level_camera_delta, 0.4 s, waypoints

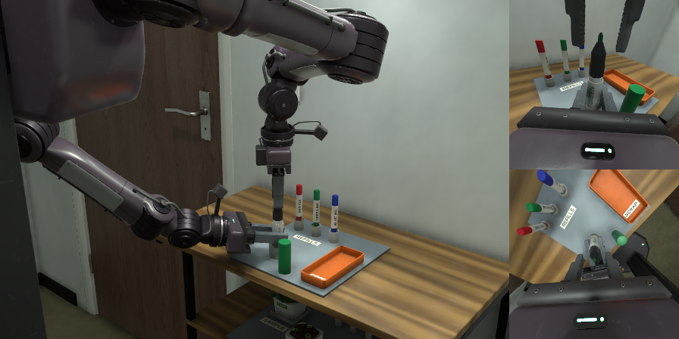R 42 495 1175, 0 100 0, 2 0 -100, 40. L 47 581 1176, 97 17 19, 20 1 -98, 23. Base. Camera 639, 0 34 94, 100 1 0

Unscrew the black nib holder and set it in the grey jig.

R500534499500500500500 L500500500500500500477 B500500500
